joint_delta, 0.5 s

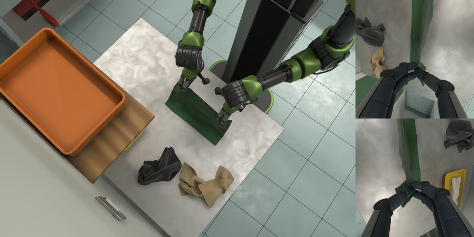R joints -27 -15 108 10 -110 30, 349 -90 960, 36 0 -93, 93 -2 36, 0, tips 0 -9 145, 12 2 146, -12 2 146. L joints -24 -15 109 7 -111 24, 351 110 960, 36 0 -93, -93 2 -36, 0, tips 0 8 145, 12 -4 147, -12 -3 147. Torso joints 842. Base. Camera 729 210 2141, -21 -19 -96, -66 75 0

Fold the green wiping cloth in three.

R489494570469483498500t500524486i500484491m500482490 L494484579483495517500t500474485i500521489m500520489 B500500500
